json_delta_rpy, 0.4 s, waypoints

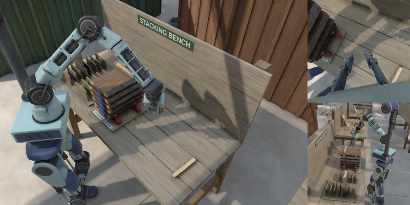R 552 33 213, 10 39 -91, 97 -26 0, 42. Base. Camera 406 -865 1144, 11 72 -69, 99 -14 1

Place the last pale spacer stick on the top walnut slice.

{"arm": {"position": {"x": 44.8, "y": -120.8, "z": -70.9}, "rotation": {"roll": 3.7, "pitch": -1.2, "yaw": -22.8}}}
